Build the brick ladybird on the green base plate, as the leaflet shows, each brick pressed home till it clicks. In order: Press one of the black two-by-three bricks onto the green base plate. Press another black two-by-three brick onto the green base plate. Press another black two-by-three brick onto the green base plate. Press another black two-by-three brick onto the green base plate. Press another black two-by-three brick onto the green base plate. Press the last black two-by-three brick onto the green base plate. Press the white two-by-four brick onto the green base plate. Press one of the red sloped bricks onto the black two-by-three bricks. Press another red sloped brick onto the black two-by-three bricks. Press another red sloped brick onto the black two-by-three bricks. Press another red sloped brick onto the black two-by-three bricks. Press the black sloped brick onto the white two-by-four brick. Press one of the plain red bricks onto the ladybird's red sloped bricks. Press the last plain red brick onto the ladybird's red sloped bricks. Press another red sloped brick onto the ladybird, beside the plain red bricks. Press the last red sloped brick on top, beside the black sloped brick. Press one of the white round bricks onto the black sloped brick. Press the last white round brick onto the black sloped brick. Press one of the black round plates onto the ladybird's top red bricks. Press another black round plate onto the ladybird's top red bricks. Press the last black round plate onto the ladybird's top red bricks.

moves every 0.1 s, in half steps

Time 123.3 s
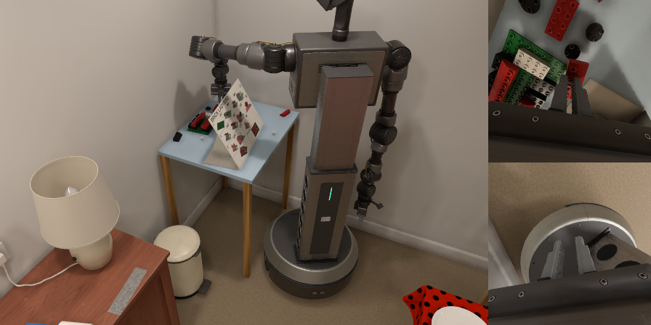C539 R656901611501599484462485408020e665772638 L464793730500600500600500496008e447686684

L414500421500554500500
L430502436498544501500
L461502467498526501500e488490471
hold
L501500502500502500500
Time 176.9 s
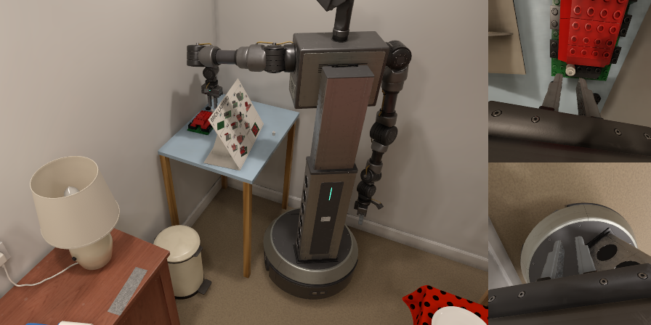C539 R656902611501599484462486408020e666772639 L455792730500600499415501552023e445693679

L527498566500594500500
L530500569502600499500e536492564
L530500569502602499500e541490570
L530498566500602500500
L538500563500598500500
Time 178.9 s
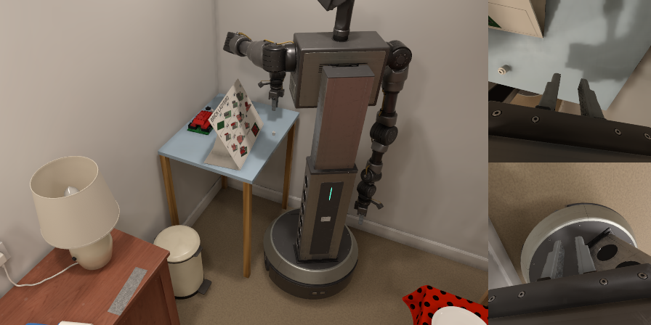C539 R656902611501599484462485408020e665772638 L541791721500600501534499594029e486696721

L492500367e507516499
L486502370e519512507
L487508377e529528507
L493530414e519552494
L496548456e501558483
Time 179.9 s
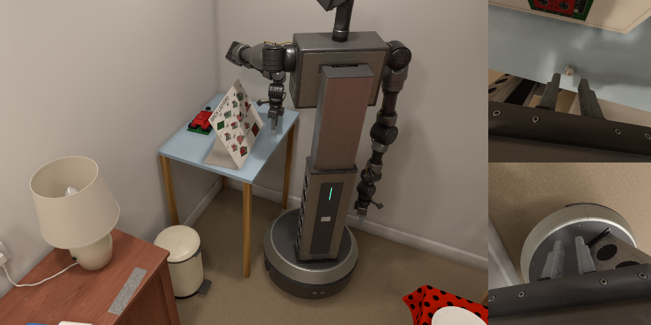C539 R656902611501599484462485408020e666773639 L539799688500600500534500594029e490709719

hold
L498528501
L497552503
L498550501
L498532501500500500478
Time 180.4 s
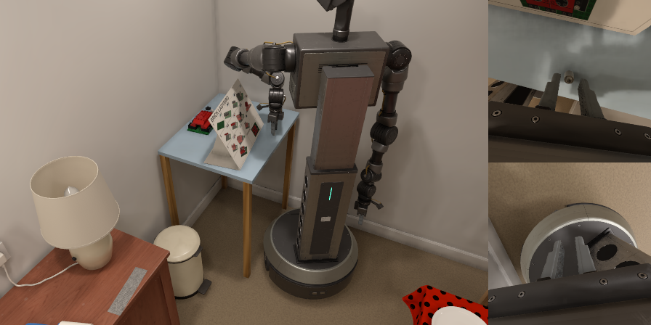C539 R656902611501599484462485408020e666773639 L539806688500600500534500594029e488715716

L500516500
hold
hold
L500498500
L500486500
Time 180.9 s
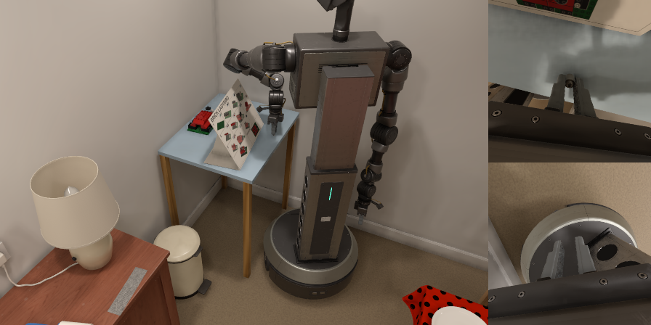C539 R656902611501599484462485408020e666773639 L539808689500600500534500594014e487716715

L500468500
L500436500
L502416509
L506422547e507416533
L509446590e490418519
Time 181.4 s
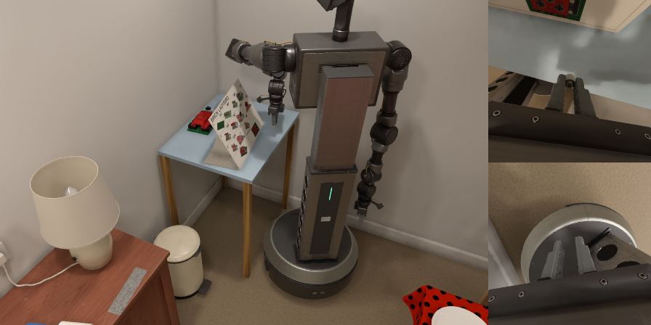C539 R656902611501599484462485408020e666772639 L539795690500600500534500594014e490703721

L512472621e482436507
L511492633e487458503
L507500634e494472502
L494500631e497476503
L456498611
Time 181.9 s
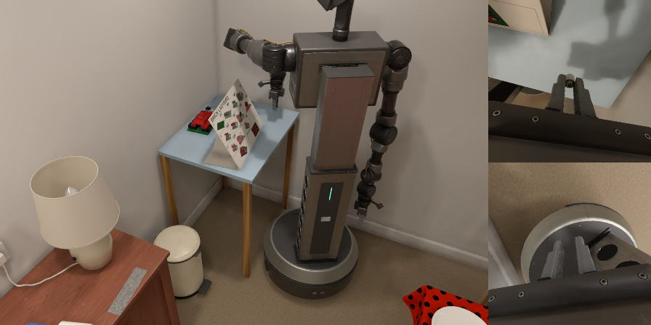C539 R656902611501599484462485408020e665772638 L541790725500600499534501594014e487692723

L412500588
L380500566
L370500548
L369500541e434482454
L369500541e445482457
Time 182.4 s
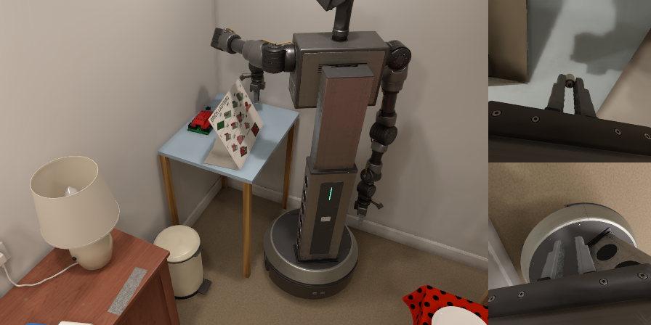C539 R656901611501599484462486408020e666772638 L516790741501600500534500594014e471687712

L372500541e456486464
L369500541
L369502541
L371500537500494500500
L374500521498474501500
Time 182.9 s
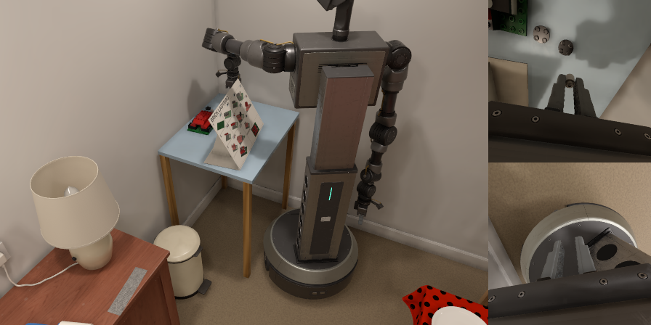C539 R656901611501599484462485408020e665772638 L479790752501600500533500594014e462685705

L379500500500446503500
L400500472501420502500
L422500451501404502500e456504448
L437500441500396500500
L444498440500396500500
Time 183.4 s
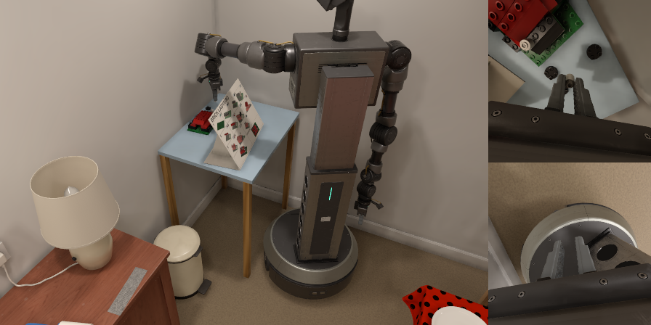C539 R656902611501599484462486408020e665772638 L455790745500600500465500594014e453687694

L447500440500396500500
L448500442500398500500
L456500451500414500500
L466502463500434500500
L483502480500464500500
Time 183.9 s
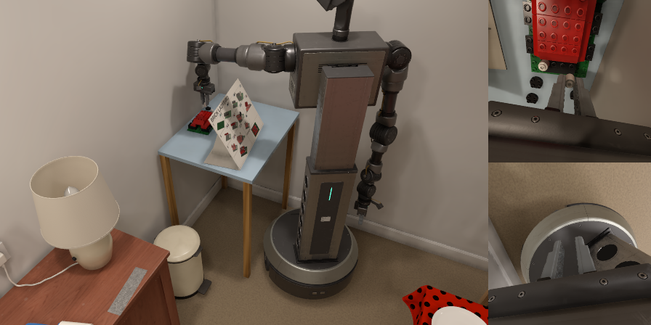C539 R656902611501599484462486408020e665772638 L443790732500600500408500540014e445689679

hold
hold
hold
hold
L501516502497500500500
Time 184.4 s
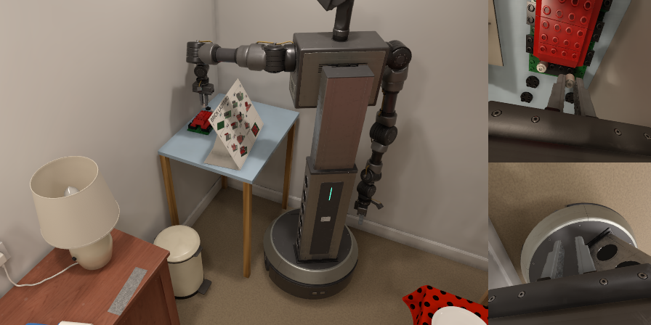C539 R656902611501599484462485408020e665772638 L442790731500600500406500535014e445690679

L501528502
L503530500
L500518500
L500510497
hold
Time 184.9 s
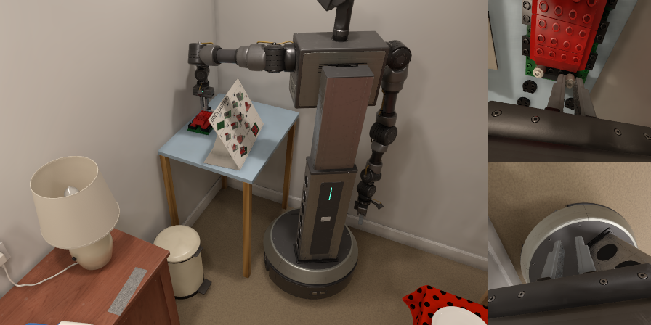C539 R656902611501599484462485408020e665772638 L442796731500600499406501535014e446693681

hold
hold
L499500498498500501500
hold
L499500498
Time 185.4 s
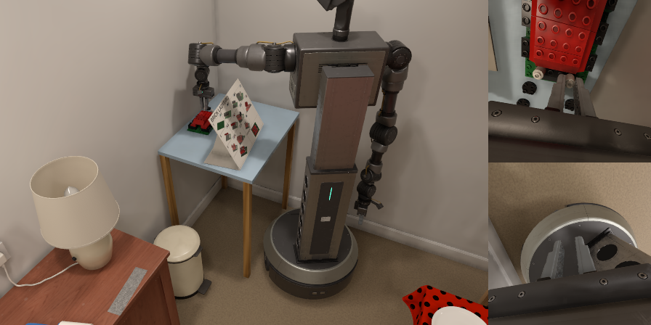C539 R656902611501599484462485408020e665772638 L442796731500600498406500535014e446693681

L499502498
hold
L500504500
L500504500
L500506500
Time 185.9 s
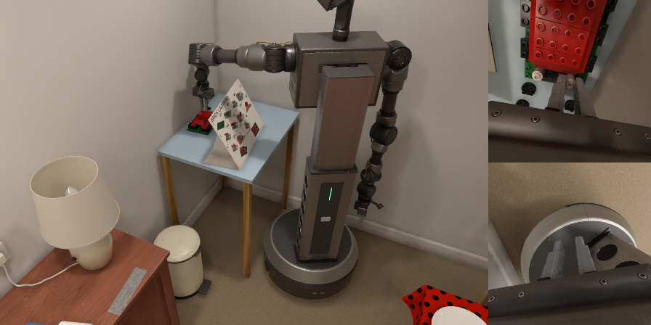C539 R656902611501599484462485408020e665772638 L442796730500600498406500535014e446693681

L500508500e502498509
L500510500
L500510500
L500510500
L500512500
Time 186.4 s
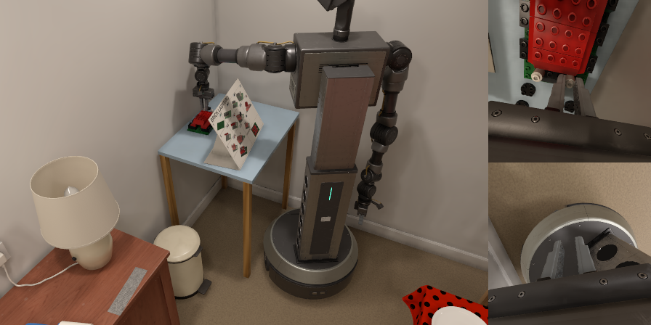C539 R656902611501599484462486408020e666772638 L442797730499600499406500535014e447693682

hold
hold
L500506500
L500502500499500498510
L500502500499500498509
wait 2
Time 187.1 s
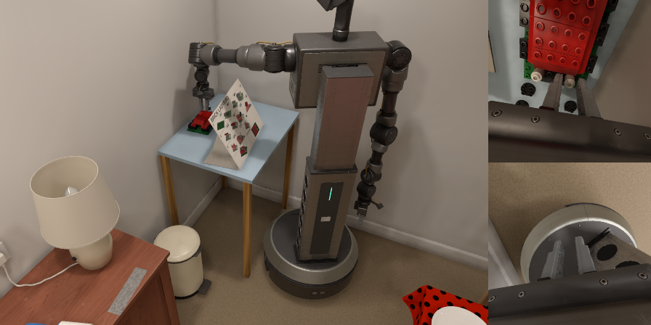C539 R656902611501599484462485408020e666772639 L442797731500600498406501535023e447693682

L502496499
L502482499
L505468503
L530470519500502500500
L561480540500502500507
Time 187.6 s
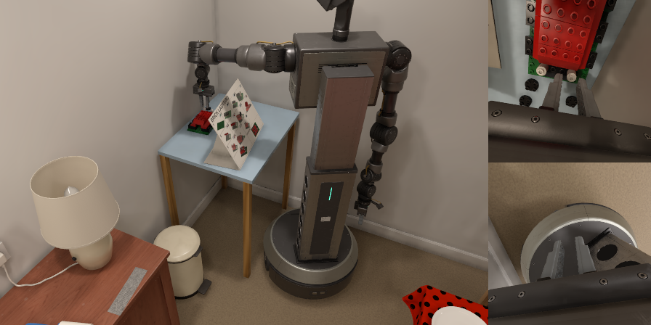C539 R656902611501599484462486408020e666772639 L444793732500600498406501535023e446690682

L589492558501504502500
L603498568503504500500
L609502570502504499500
L603508565e554510569
L572530547500502500500
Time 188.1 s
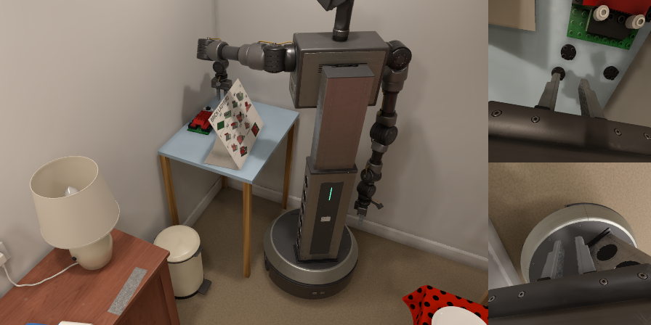C539 R656902611501599484462485408020e666772639 L469792748500600499407501538030e457693697

L535548523
L510538505
L500514500
hold
hold
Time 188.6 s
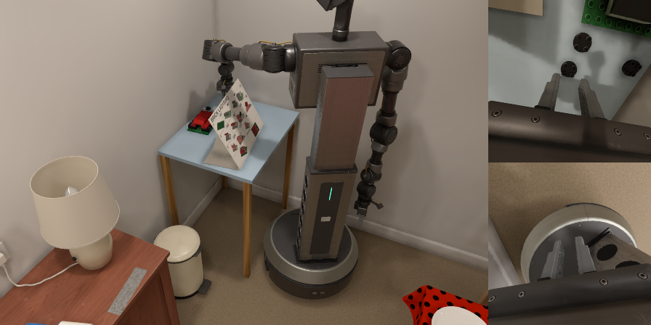C539 R656901611501599484462486408020e666772638 L473799751500600499408500538030e461697702

hold
hold
L500536497500502500500
L502566496
L503562497500502500500
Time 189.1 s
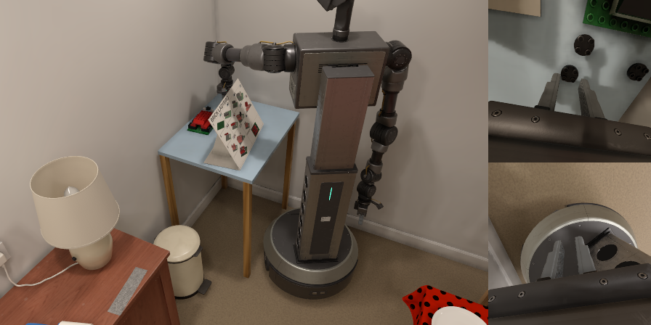C539 R656902611501599484462486408020e666772638 L474803751500600499408500539030e463701702

L501530502
L500510500
L499504498500500500483
hold
hold
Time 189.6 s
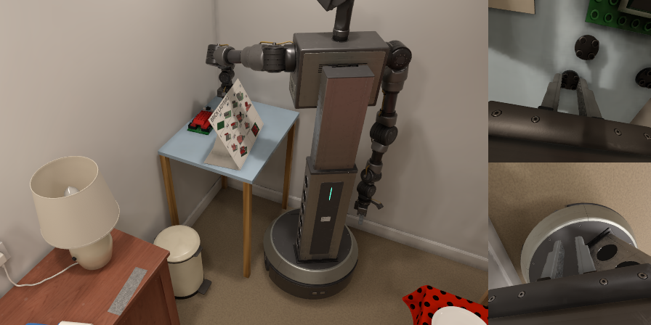C539 R656902611501599484462486408020e666772638 L474810751500600499408501539024e465704703

hold
L500498500
L502486499
L500468500
L500438500
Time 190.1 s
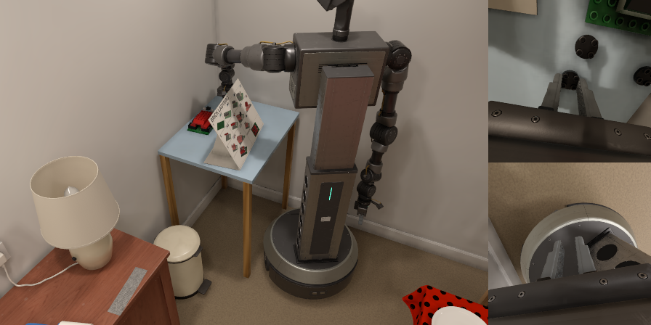C539 R656902611501599484462485408020e666772638 L474807751500600499408500539024e464702702

L498418494e470446483
L477422464500498500500e451446458
L454444431e436458428
L437470404500498500500e430472409
L430490397500498500500
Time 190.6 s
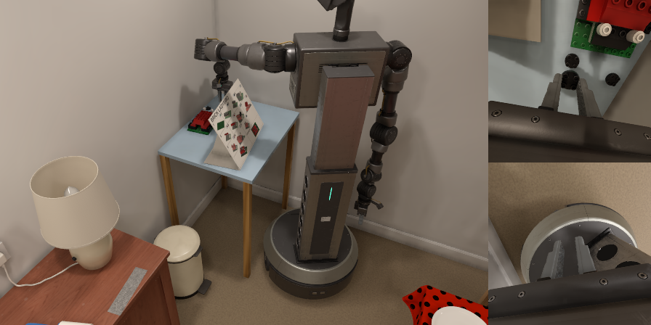C539 R656902611501599484462485408020e665772638 L468791741500600500408500538024e450691689

L429500392499496498500
L429500392499496498500
L430500394500496500500
L433500397
L443502412500498500500
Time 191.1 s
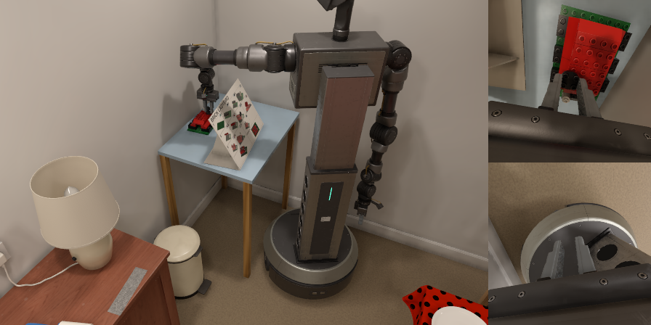C539 R656902611501599484462485408020e665772638 L448791711500600500406500535024e438687662

L458506436
L479506466
L494502490
L500500500498498501500
hold
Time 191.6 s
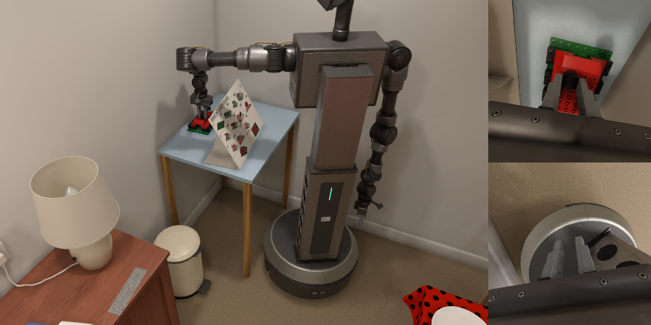C539 R656902611501599484462485408020e665772638 L442792703500600500406500535024e437686654

L500500500500500500500
hold
hold
L501502502
L501504502
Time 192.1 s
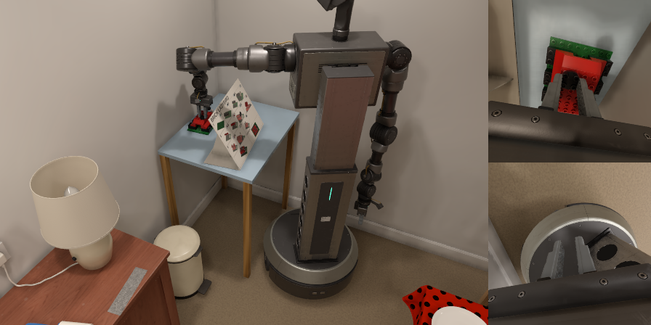C539 R656902611501599484462485408020e665772638 L442792703500600500406500535024e437686654

hold
L500504500
L500504500
L500506500
L500508500
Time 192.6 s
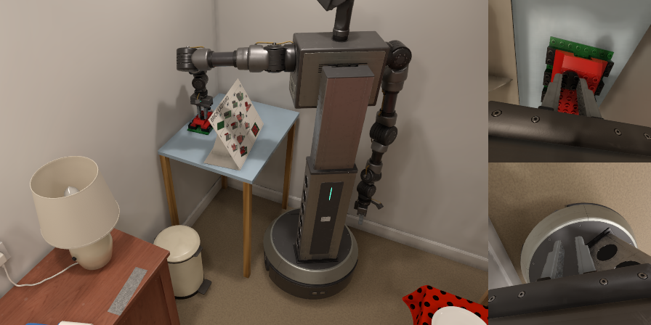C539 R656902611501599484462486408020e665772638 L442793703500600500406500534024e437687654

L500512500
L500518500
L500520500
L500518500
hold
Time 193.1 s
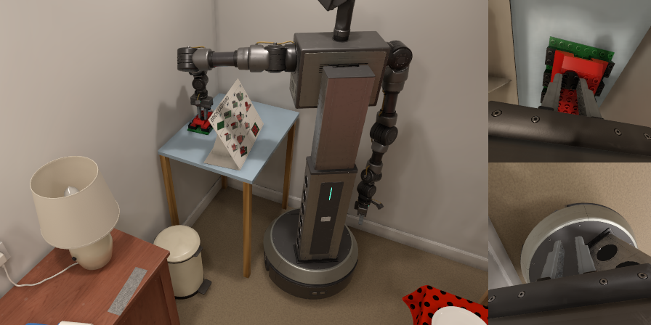C539 R656902611501599484462486408020e665772638 L442794703500600500406500534024e437687655

hold
L500508500499500498500
L500502500499500498510
L500500500499500498507
hold
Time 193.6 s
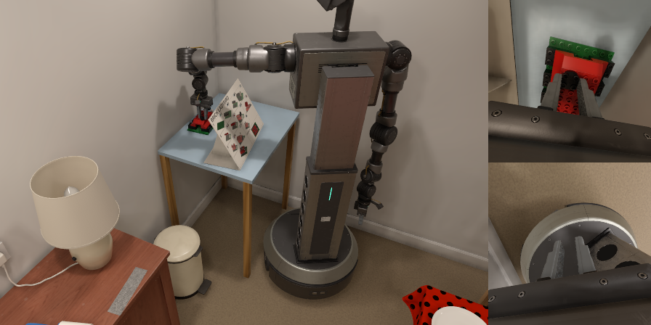C539 R656902611501599484462485408020e665772638 L442794703500600500406500534031e437687655

hold
L502498499
L500490500
L501482507500496500500
L501482538500472500500
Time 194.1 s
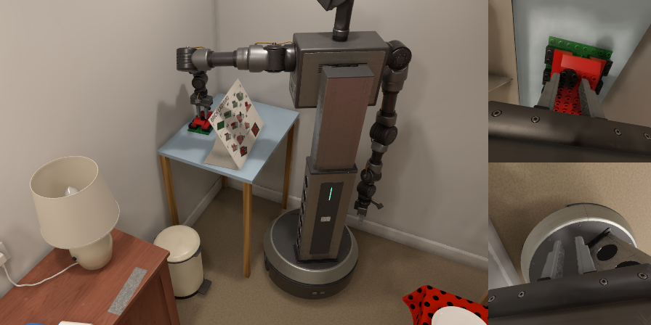C539 R656902611501599484462485408020e665772638 L442793703500600499406501534031e437687654

L504484575503446500500e511502556
L507492610503422500500e523510588
L507498628501408502500e535518609
L508500635501402502500e546524613
L507500631503402503500e555526611
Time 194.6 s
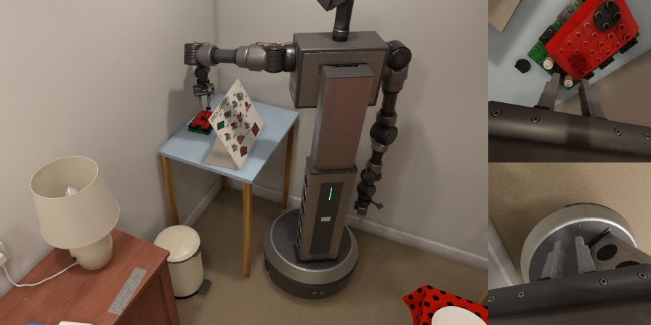C539 R656902611501599484462485409020e666772639 L443790730500600501406500467031e444690677

L505504614503414503500e560526604
L506508593501430502500
L504516570501448502500
L502526551501462502500
L500538531501478502500
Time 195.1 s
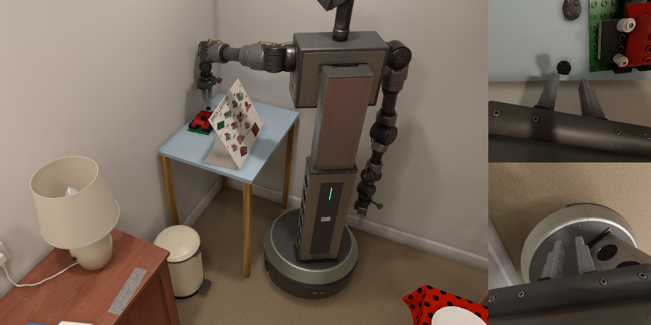C539 R656902611501599484462485408020e665772638 L445793752498600501439500421031e459697698

L500542516501488502500
L500528503501496502500
hold
hold
hold
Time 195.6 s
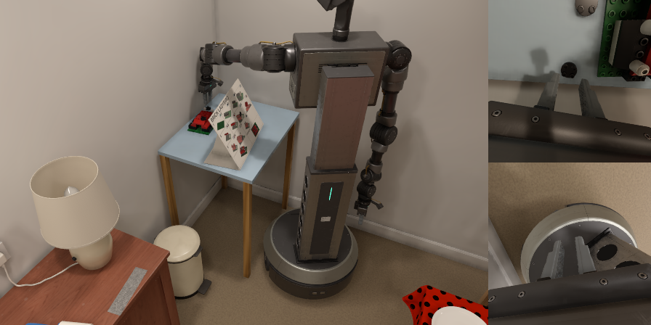C539 R656902611501599484462486408020e665772638 L444799754497600502444500417031e463701702

L500500500
L500520503
L498552504500498500500
L500562503
L500544503
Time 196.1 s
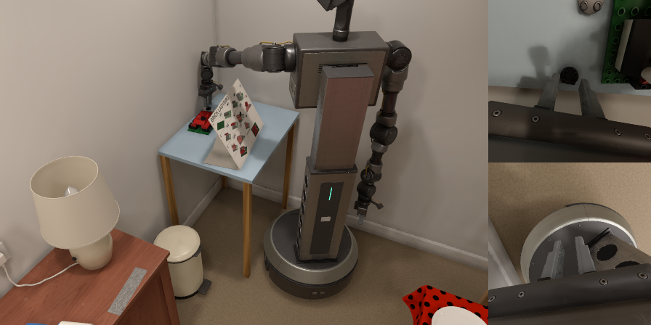C539 R656902611501599484462486408020e665772638 L444806755498600502444500417031e469707705

L498520501
L499506498
L500502497500500500482
hold
hold
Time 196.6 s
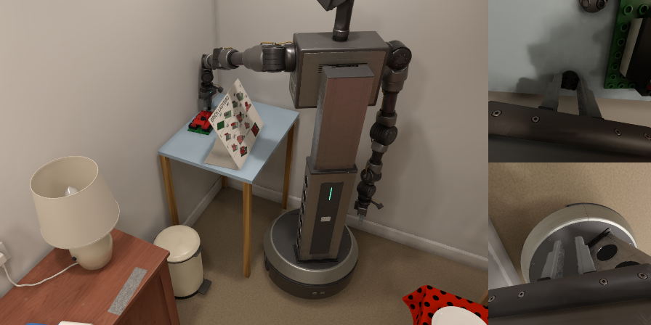C539 R656902611501599484462486408020e665772638 L444810755497600502444500417025e471710706

hold
L501492502
L500478500
L500462500
L499450498
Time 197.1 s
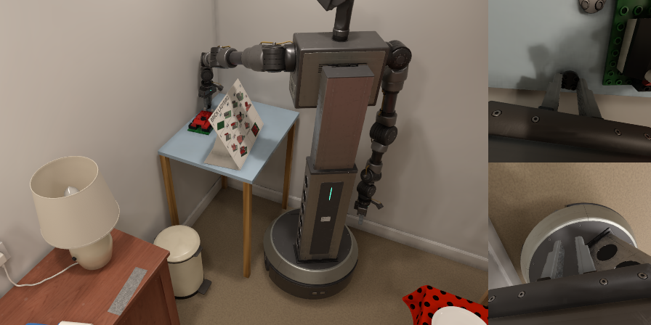C539 R656902611501599484462485408020e665772638 L444806755497600502444500417024e468707704

L499444496500504500500
L498444488500510500500
L496444477500520500500e451452461
L494448465500530500500
L492462451499544498500
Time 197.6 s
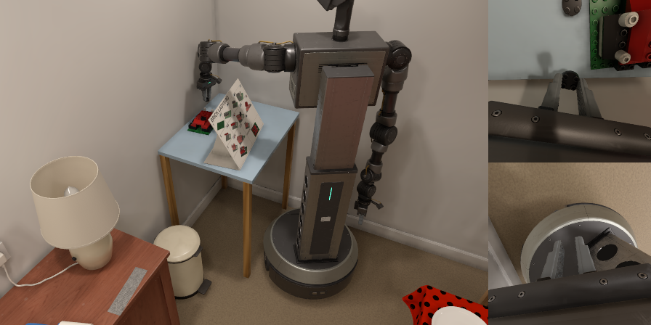C539 R656902611501599484462485408020e665772638 L443792751497600502434500425024e456695695

L489480435499558498500
L486496419499572498500
L485500408500584500500
L482500399500592500500
L484500395499594498500
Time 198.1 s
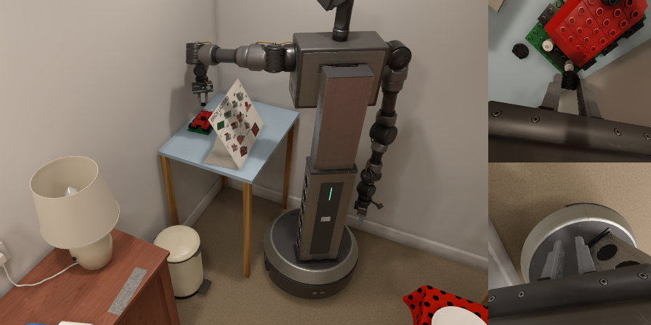C539 R656902611501599484462485408020e665772638 L440789730499600503402499482024e443690675

L486500404499586498500e470476418
Re501500502 L489502423499572498500
L491502450500548500500
L496502477500522500500
hold
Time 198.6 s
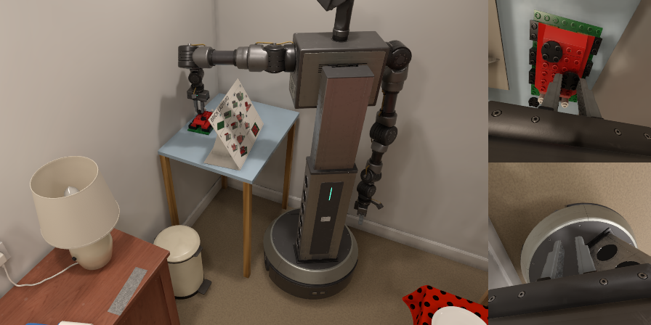C539 R656902611501599484462486408020e665772638 L437790713501600503406500534024e438686660

hold
L500500500
hold
hold
hold
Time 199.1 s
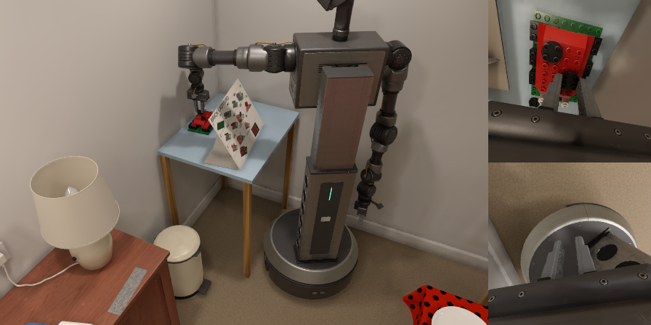C539 R656902611501599484462486408020e665772638 L437790713501600503406500534024e438686660

L500498497
hold
hold
hold
L501508502
L503516500
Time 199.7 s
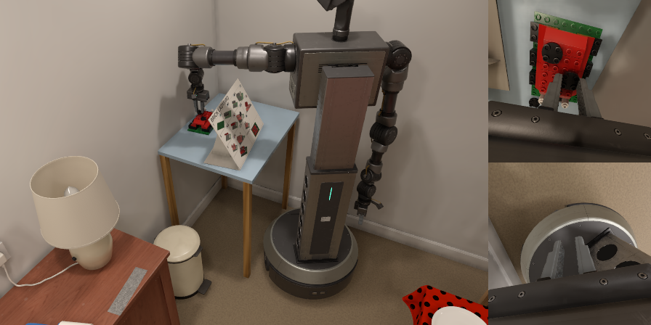C539 R656902611501599484462485408020e665772638 L437790713501600503406500534024e438686660

L503514497
L502506499
hold
hold
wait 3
L501500502
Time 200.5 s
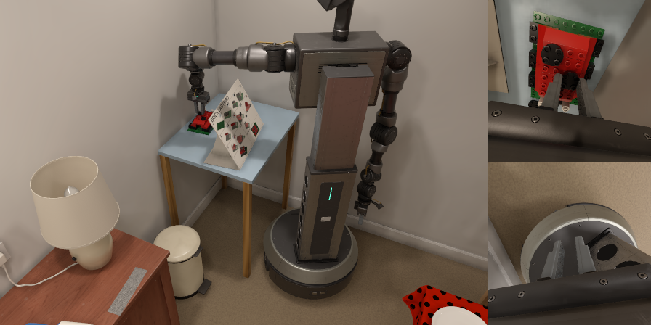C539 R656902611501599484462485408020e665772638 L438792713501600503406500534024e438687660

hold
hold
hold
L500502500499498498500
L500506500497498500500
L500508500
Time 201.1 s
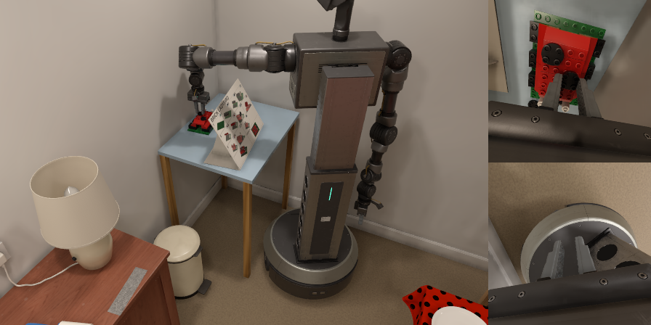C539 R656902611501599484462486408020e665772638 L438792713502600502406501533024e438687661

L500506500
L500508500
L500512500
L500516500
L500520500
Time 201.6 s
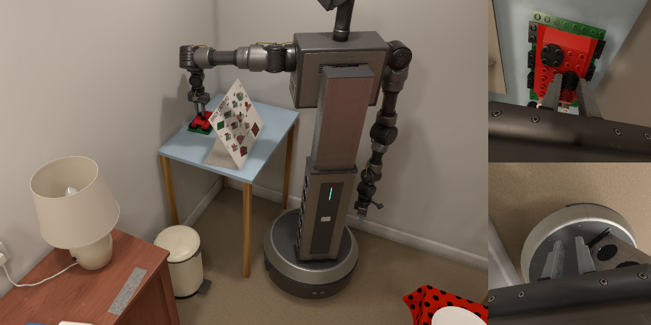C539 R656902611501599484462486408020e665772638 L438793713501600502406500533024e439688662

hold
hold
hold
L500508500
L500500500499500498510
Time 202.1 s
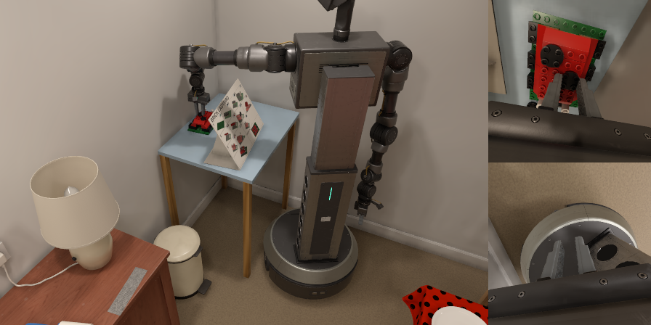C539 R656902611501599484462486408020e665772638 L438794713501600502406500533024e439688662

L500498500499500498507
hold
hold
hold
L502492499
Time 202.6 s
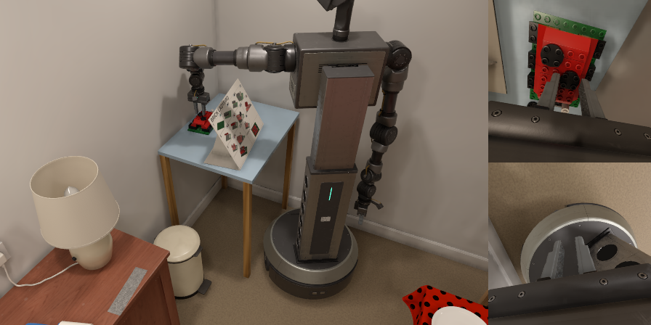C539 R656902611501599484462485408020e665772638 L438793713501600502406501533031e439688662

L504484505
L526482528500502500500
L557484554
L583490579498504501500e526504583
L595498593497506503500
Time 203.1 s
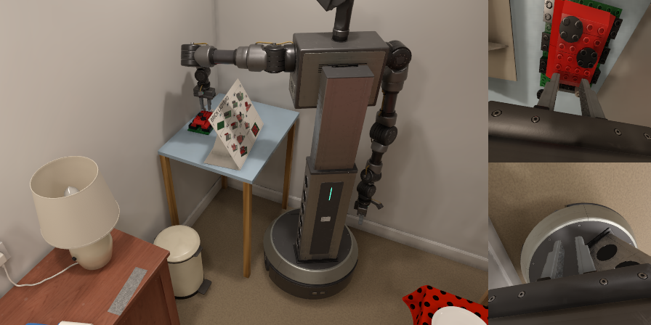C539 R656902611501599484462486408020e665772638 L447790722501600501406501534031e441688670

L599506597497506503500
L594516588498506501500
L562538557
L529554525500502500500
L505542503
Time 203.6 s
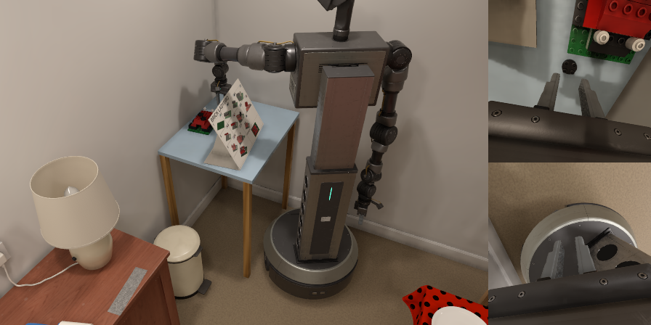C539 R656902611501599484462485408020e665772638 L466795740500600500408500538031e452694691

hold
L497502500
hold
hold
L500534500
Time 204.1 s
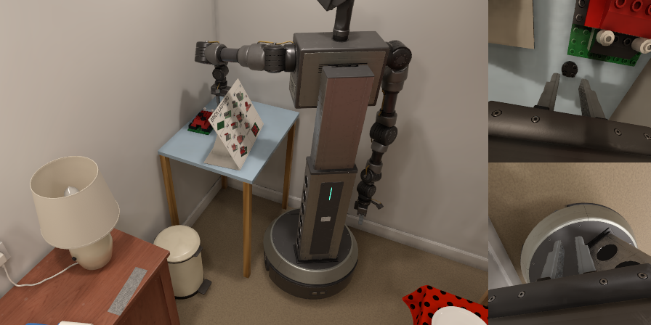C539 R656902611501599484462485408020e665772638 L466799740500600500408500538031e453695691

L499564498500498500500
L499560496
L500530500e509512508
L500510500
L503502500500500500482
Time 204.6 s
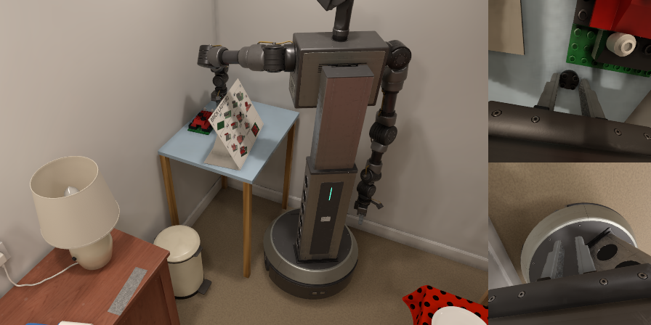C539 R656902611501599484462485408020e665772638 L466810740500600500407500538031e456701694

L502500499
hold
hold
L500498500
L500486500
